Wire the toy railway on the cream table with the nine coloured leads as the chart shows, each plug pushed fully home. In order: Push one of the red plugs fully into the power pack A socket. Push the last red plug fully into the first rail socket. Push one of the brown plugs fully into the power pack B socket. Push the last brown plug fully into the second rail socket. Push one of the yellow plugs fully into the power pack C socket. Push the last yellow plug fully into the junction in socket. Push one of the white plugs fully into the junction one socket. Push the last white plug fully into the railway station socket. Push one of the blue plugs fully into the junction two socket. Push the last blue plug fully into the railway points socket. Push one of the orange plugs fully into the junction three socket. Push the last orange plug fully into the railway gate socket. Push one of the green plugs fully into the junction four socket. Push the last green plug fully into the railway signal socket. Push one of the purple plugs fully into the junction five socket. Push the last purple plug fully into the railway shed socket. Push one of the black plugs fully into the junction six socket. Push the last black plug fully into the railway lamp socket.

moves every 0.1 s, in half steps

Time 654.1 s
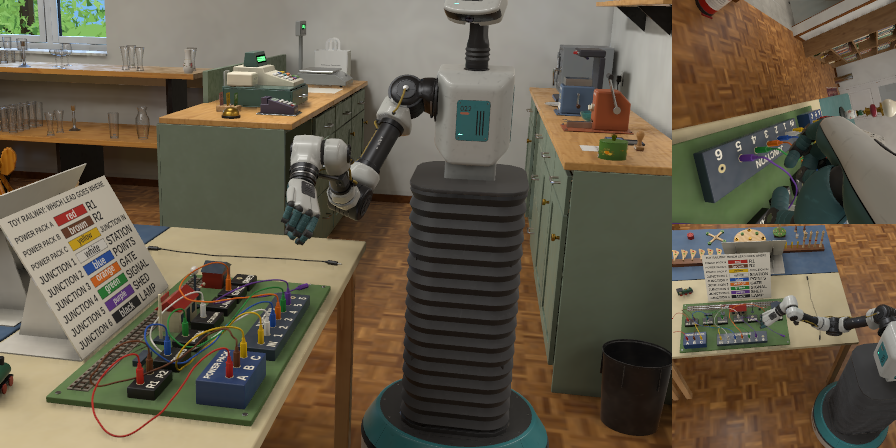C516 R479632667463591484538499407012t517528606i517566608m507544574r490540566l479539560e511626759

R477496521514502463500
R477498521514502463500
R476498518514502463500
R475500520514502463500
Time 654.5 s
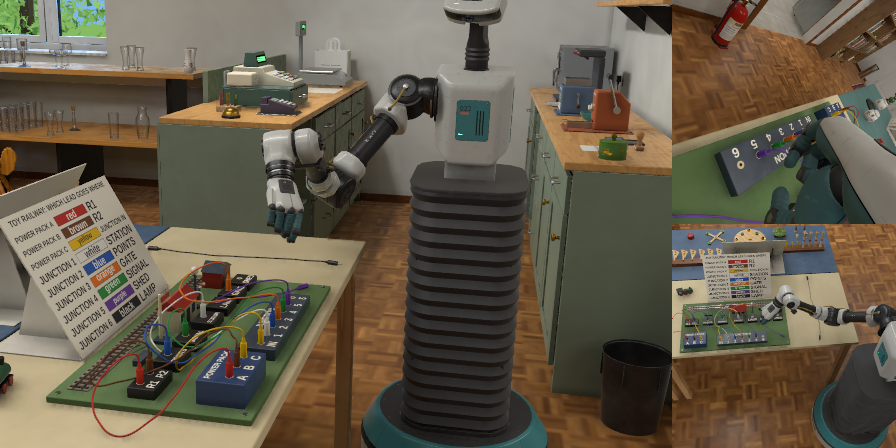C516 R475632672488599495536499407012t517528606i517566608m507544574r490540566l479539560e500618760

R475500520514502463500
R474498522514502463500
R477500521514502463500
R476502523514502465500
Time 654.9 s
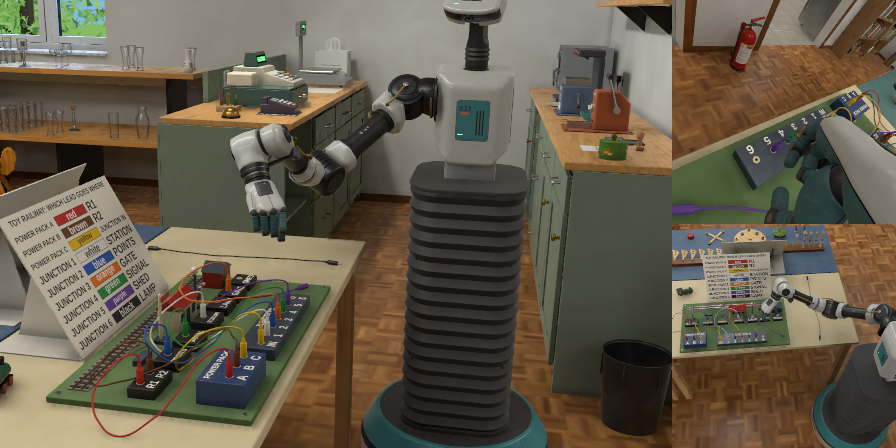C516 R470633676515599505535500406012t517528606i517566608m507544574r490540566l479539560e494609759

R477502521514502465500
R477502521512502468500
R483500517510500474500
R489500513506500483500
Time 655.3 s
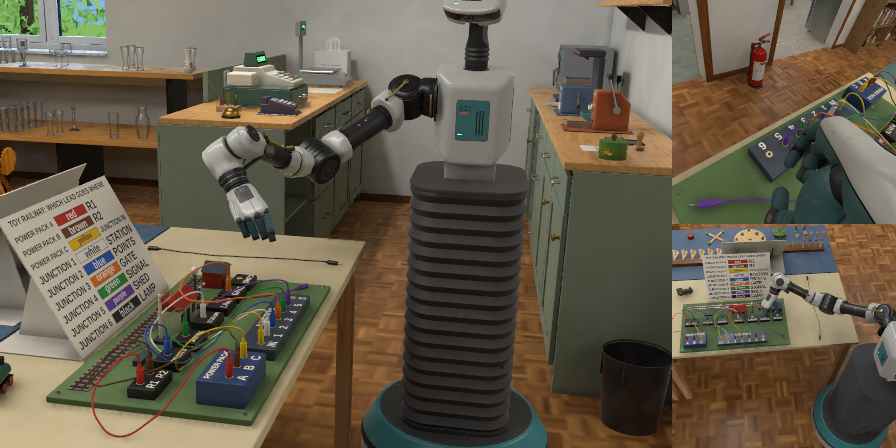C516 R466634680537592513534500406012t517528606i517566608m507544574r490540566l479539560e491600754

R497496507504500491500
hold
hold
hold
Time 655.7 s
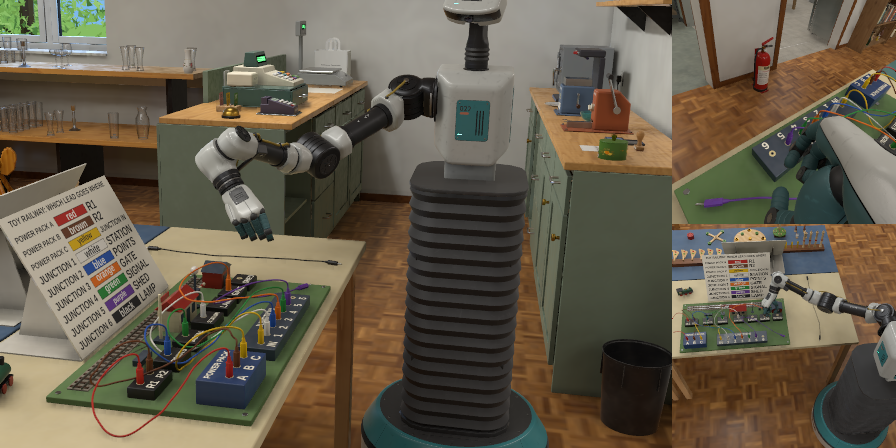C516 R465634681541590515534500406012t517528606i517566608m507544574r490540566l479539560e491597752

hold
hold
R514512508500494500500
R527528515500486500500i500499500
R539546521499476502500
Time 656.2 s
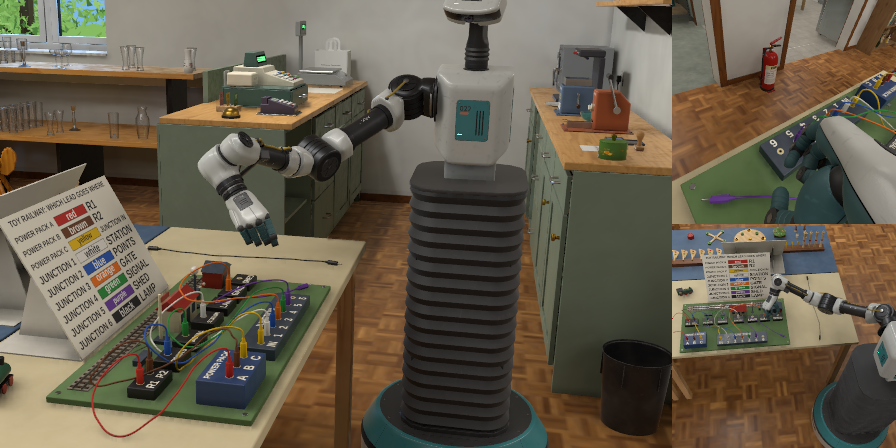C516 R468638682540590517540500408012t517528606i517565608m507544574r490540566l479539560e491599753

R544554524499470502500
R550564526500466500500t500501500
R554566527500464500500
R553566529499464502500
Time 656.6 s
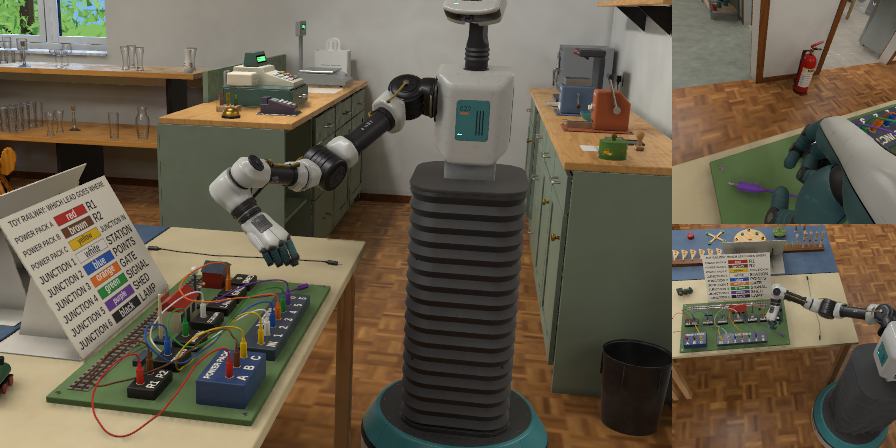C516 R476650687535590525558500419011t517529606i517565608m507544574r490540566l479539560e496606753

R551566528499468502500
R539562521500476500500
R525556514500484500500
R510544506
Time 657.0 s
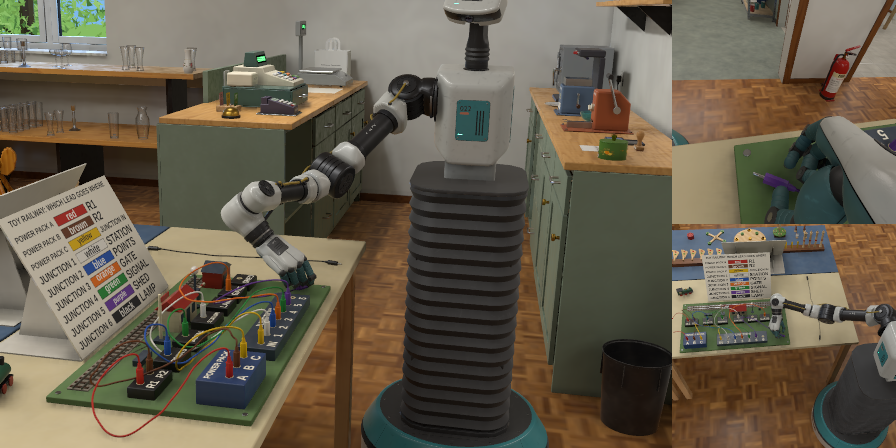C516 R484665691529591531572500431011t517529606i517565608m507544574r490540566l479539560e501610751

R505532504
R503514503
hold
Rt500500501
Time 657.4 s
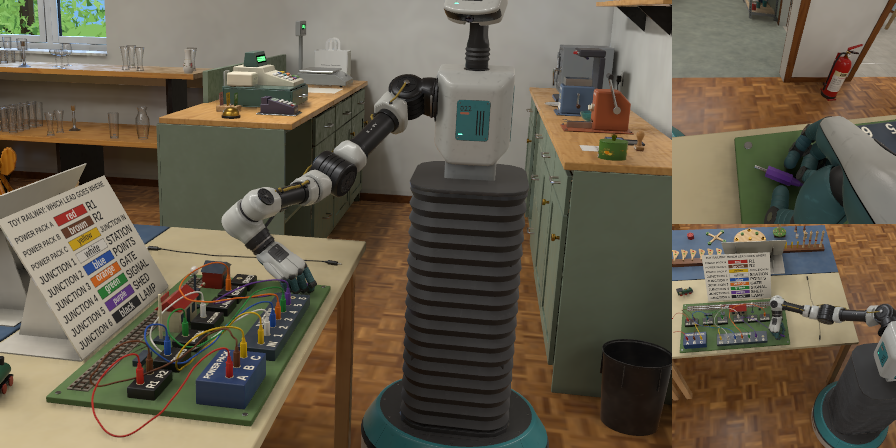C516 R484668691529591530572500431010t518529606i518565607m507544574r490540566l479539560e502609749

hold
Rt500504501i501495501
R505498504
Rt499504500
Rt499503500i500495500
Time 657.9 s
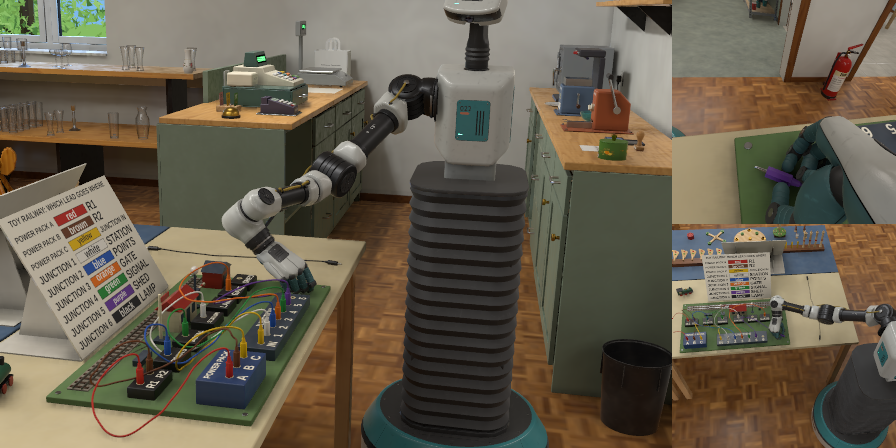C516 R484668691529591531572500431004t518533606i519560608m507544574r490540566l479539560e502609749

R503498503i500495500
Ri500495500
Rt500499499i500499499
R503498503t500502498i500498498m500500498r500501498l500500498
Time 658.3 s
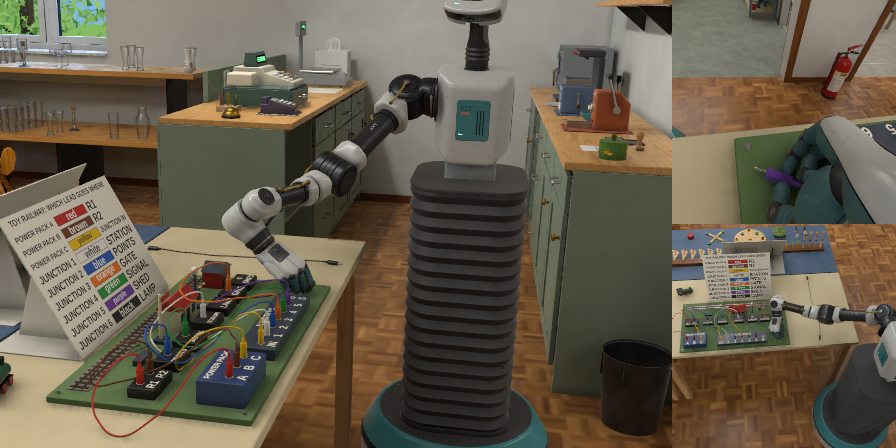C516 R484668691529591531572500431002t518533606i518557608m507544574r490540566l479539560e502609749

Rt501503498i501497498m500500497r500500497l500500497
R503496503m500500497r500500497l501500497
Rt500504499i501496499m500500497r500500497l501501497
Rt500502499i500497499m500500497r500500497
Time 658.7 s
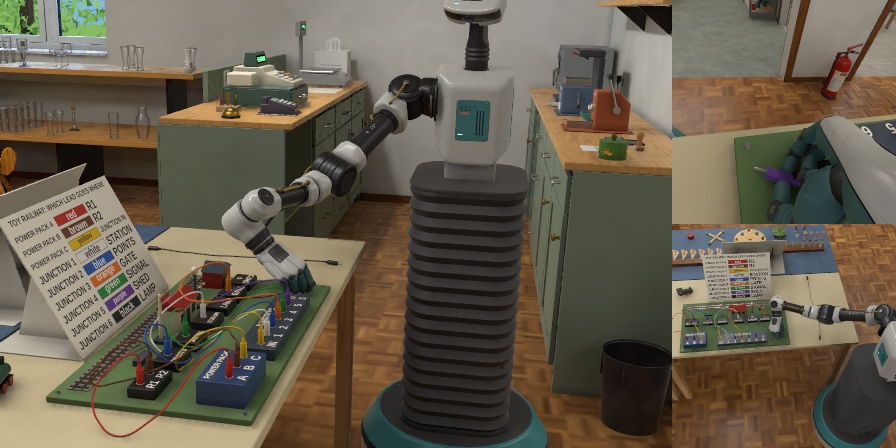C516 R484668691529591531572500431001t518534606i519557607m507544570r490540562l479540556e502609749

Rt500501500i500498500m500500497r500500497l500500498
R503492503t500502499i500497499r500501498l499501499
R503472503t500505498i501495498m500500498l500501499
R502446501497500501500t500507497i501493496m500500497r500501498l500501498
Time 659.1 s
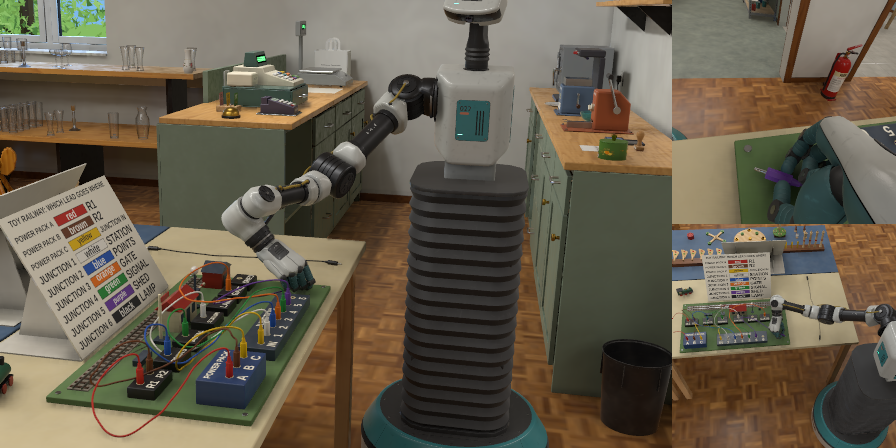C516 R484665691529591531572500431001t518534606i519556608m507544567r490541560l479541554e501610750

R498418495493502508500
R492402486487504516500t501508497i502492496m500501497r499501498l500501498
R491402479484506526500t501509496i502491495r499501498
R487412473480508529500t502511495i502489494
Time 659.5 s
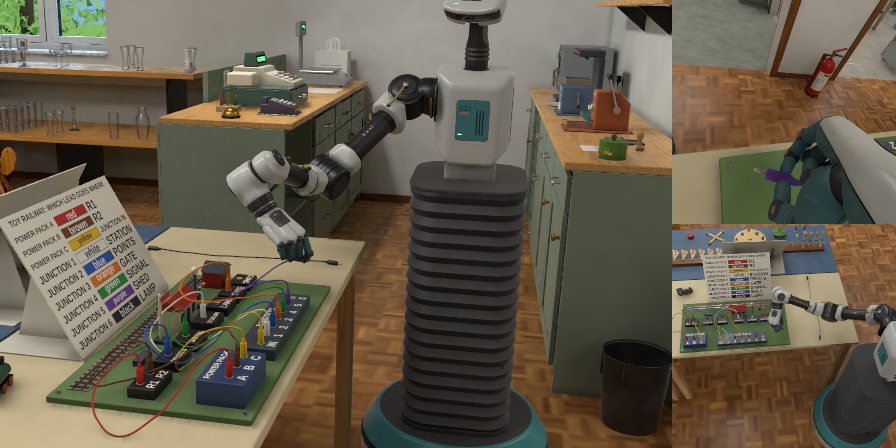C516 R482649688519596523570503429000t517535606i519556608m507545564r490542557l478542552e498612757

R487420472478508530500t501508496i500492496m500500499r500501498l500500499
R484420470477508532500
R486422471477508532500
R486422471477508532500
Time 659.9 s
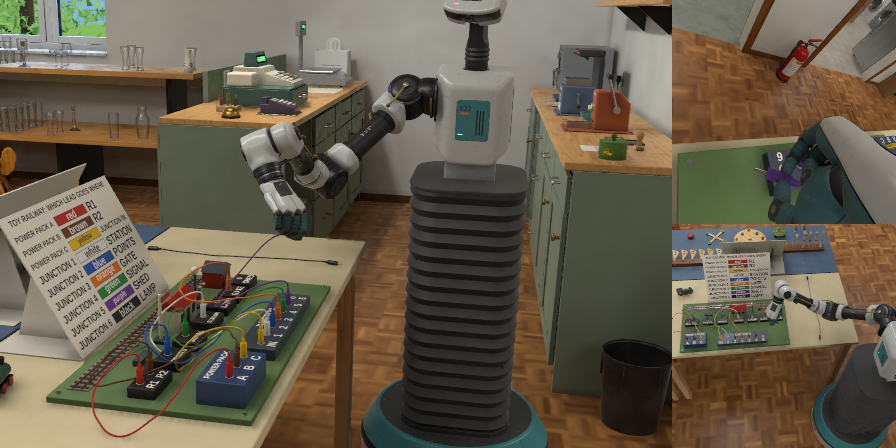C516 R477632680496600505564506424000t518535606i519556608m507545563r490543556l478542551e496612759

R486422471476508534500
R487424472476506534500
R487424472476506534500
R486424471477508532500
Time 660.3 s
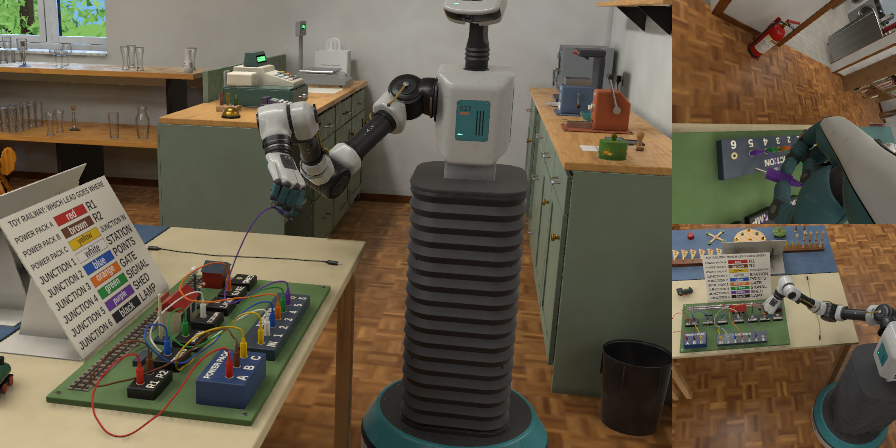C516 R473617673472595489559508420000t518535606i519556608m507545563r490543556l478542551e498612756

R486430471477508532500
R486438471477508532500
R483450472476508534500i502492496
R483462472476508534500
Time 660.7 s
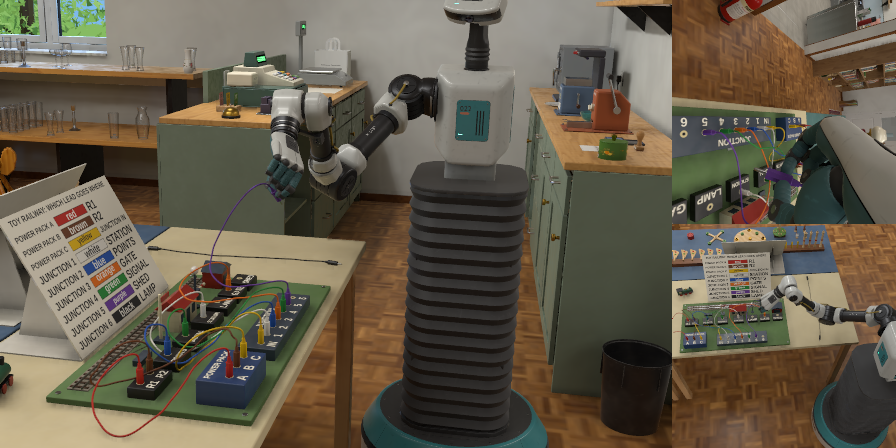C516 R468605667451584477552507415000t518535606i519556608m507545563r490543556l478542551e502612752

R482486474478508534500t502510495i502490495
R480502475478508534500t502512494i502489493
R477526476476508534500t501510495i501490494
R476544480476508534500t501512494i502489494
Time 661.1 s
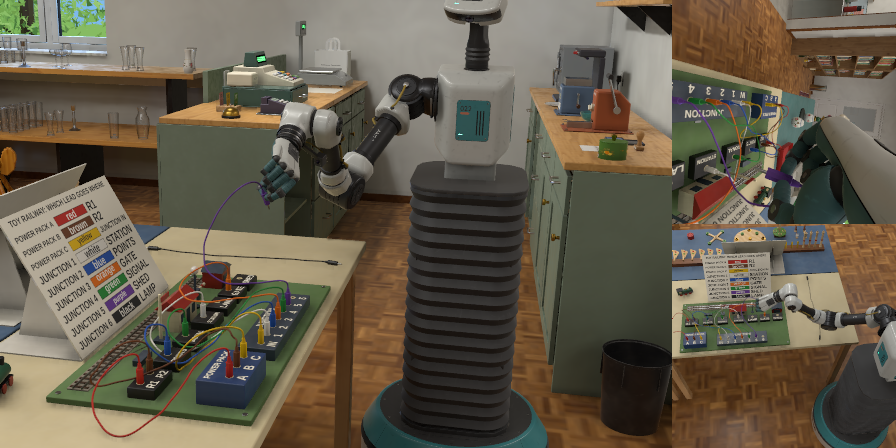C516 R462607661432566468546504411000t518535606i519555608m507545563r490543556l478542551e507618753

R472566489476508534500t502514492i503488492
R468576505477506532500t502515492i502486491
R465582534482504525500t502517490i501484489
R464580561489504517500i503485490
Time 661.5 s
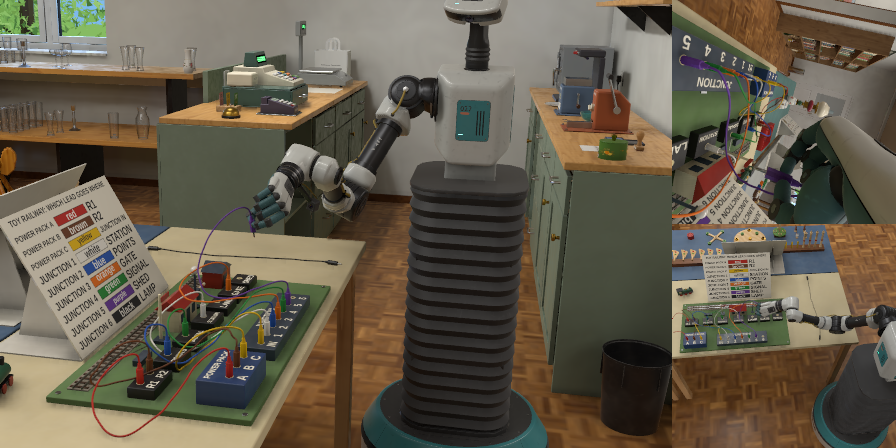C516 R455622664420547463542501409000t518535606i519556608m507545563r490543556l478542551e510629766

R465572581495502509500t502515492i502486491
R466566588t502513493i502488492r500501500
R469564591t502508496i501492495m500501499r500501499
R471566587t501507497i500493496
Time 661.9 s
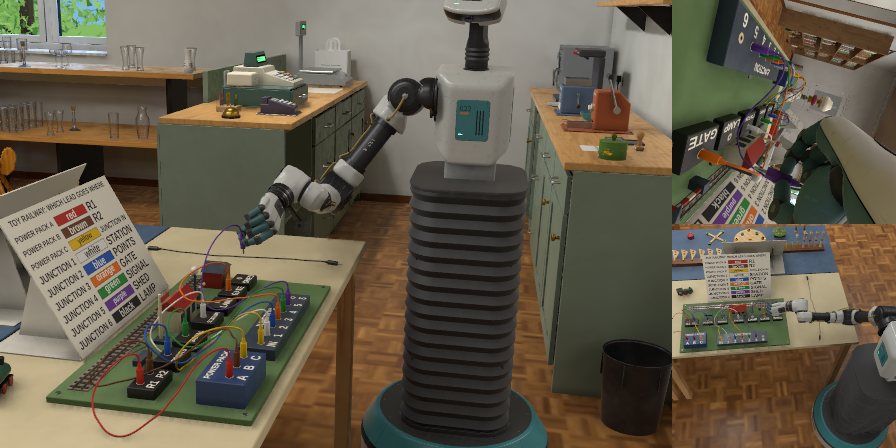C516 R449635679419545463541500409000t518535606i519556608m507545562r490543556l478542551e502631791

R474568578t501507496i501493496
R478568562
R486562542
R495548519
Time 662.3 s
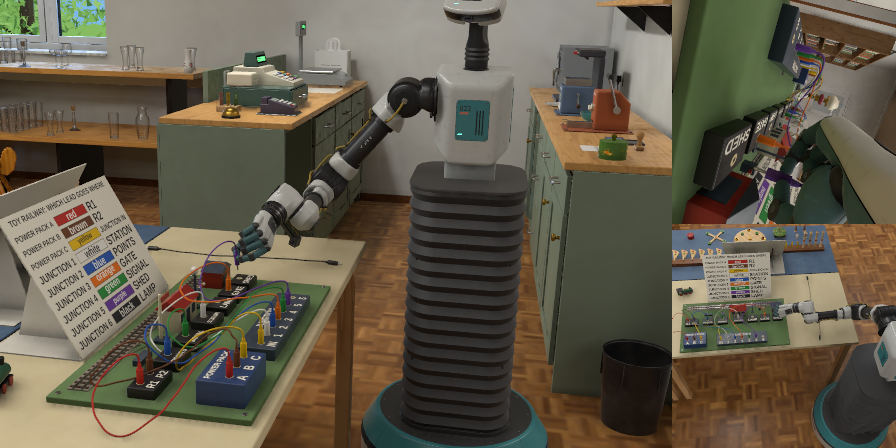C516 R444649692419545463541500409001t518535606i519556608m507546562r490543555l478542551e498628806

R500528506
hold
hold
hold
hold
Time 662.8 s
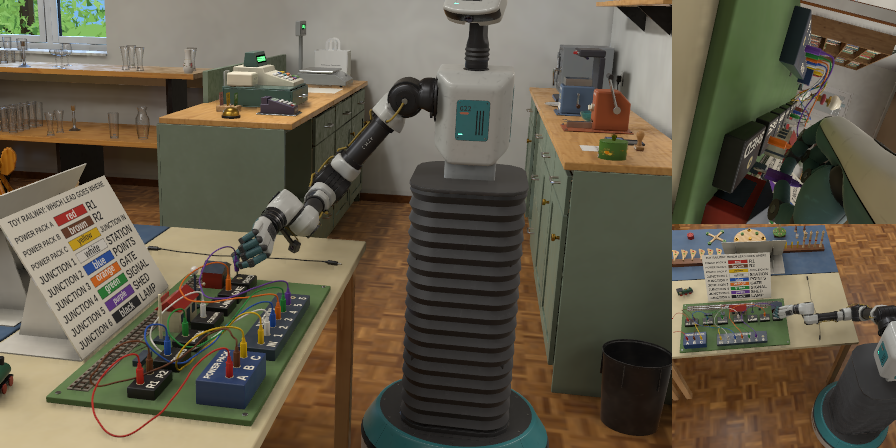C516 R443653693419545463541500409001t518535606i519556608m507546562r490543555l478542551e499629806

R506498500
R510500502
R510498502
hold
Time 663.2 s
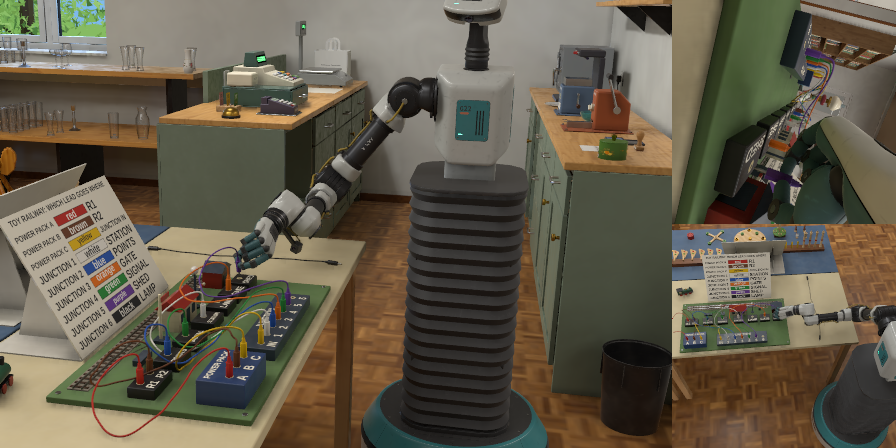C516 R445653693419545463541500409001t518535606i519556608m507546562r490543555l478542551e500629806

R502498501
R502502501
R502504501
R503502499
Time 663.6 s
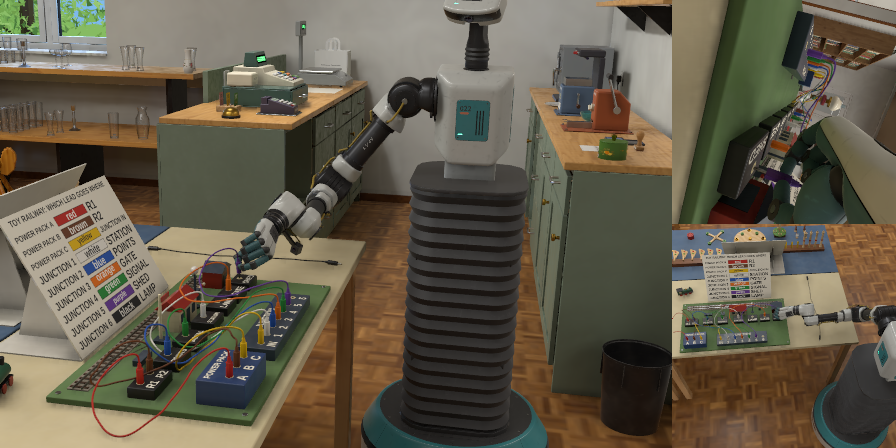C516 R445654693419545463541500409001t518535606i519556608m507546562r490543555l478542551e500630806

R502500501
R502498501
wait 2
R503500503
R506504507
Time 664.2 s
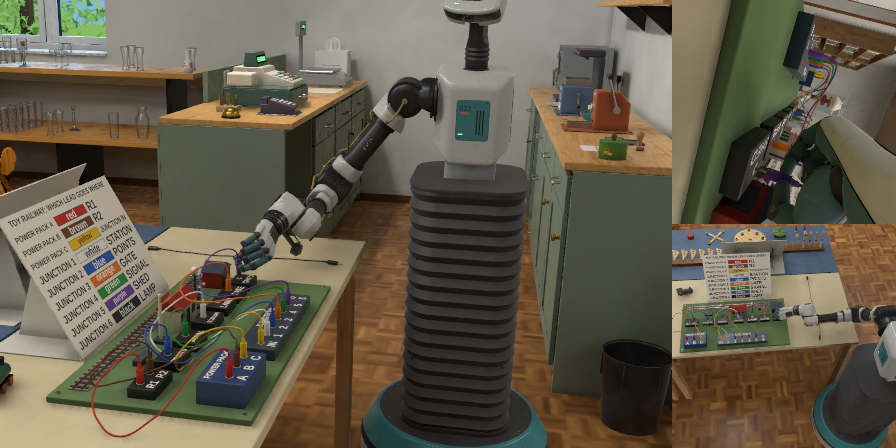C516 R445655693419545463541500409001t518535606i519556608m507546562r490543555l478542551e501630806

R504506506
R502506505t502508496i502492495m500499501r500500501
R501508503t502510495i502490494
R501512503t502512494i502488493
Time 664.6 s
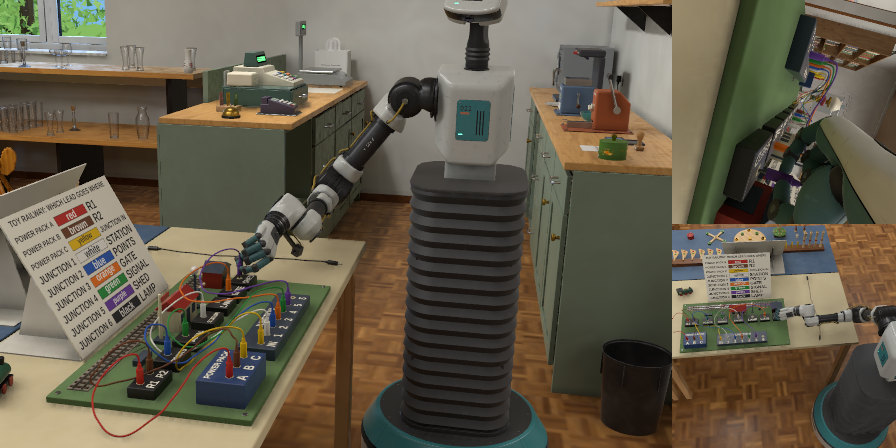C516 R445656693419544463541500409001t518535606i520556608m507545562r490543556l478542551e501630807

Rt502513493i501486491
Rt503515492i502485490
Rt504516491i504484489
hold
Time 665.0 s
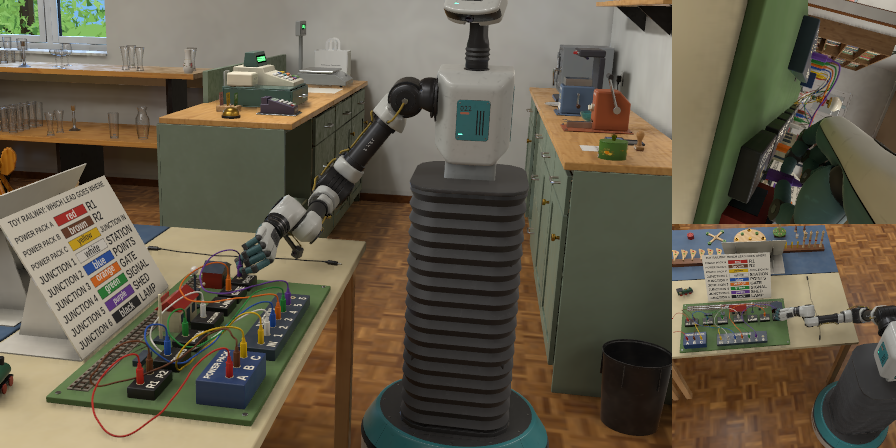C516 R445657693419545463541500409000t517535606i519556608m507545563r490543556l478542551e502631806

hold
R499506504
R499510504
R499512504
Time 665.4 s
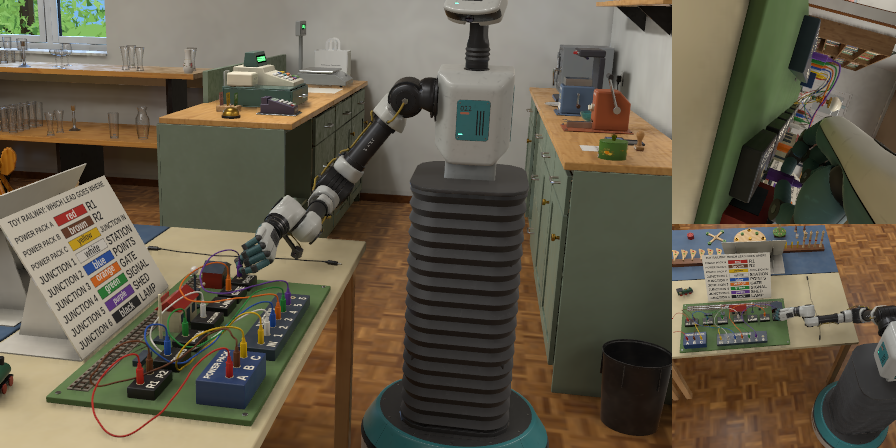C516 R445657693419544463542500409000t517535606i519556608m507545563r490543556l478542551e502631807

R499516504
R498518506
R498520506
R498522506
